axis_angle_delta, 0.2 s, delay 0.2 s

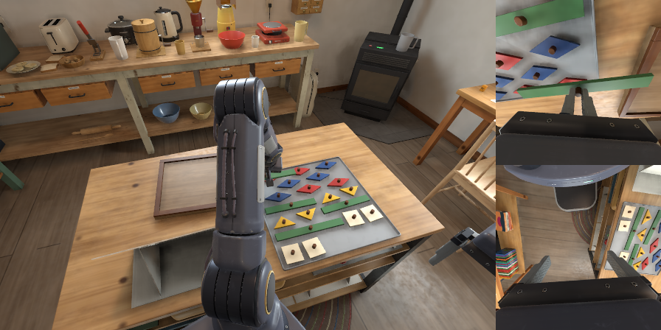R 377 2 398, 0 0 -100, 0 100 0, 110. L 370 598 93, 17 31 -94, -87 50 0, 12. Base. Head 62 46. Camera 11 71 803, 33 61 -72, 88 -47 0

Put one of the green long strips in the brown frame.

right position: 0.0 0.0 0.0; rotation: -0.41 -0.91 -0.03 0.1
left position: -6.3 8.4 0.0; rotation: 0.47 -0.22 -0.85 0.8; gripper: 0.9
base: 0.0 0.0 0.0
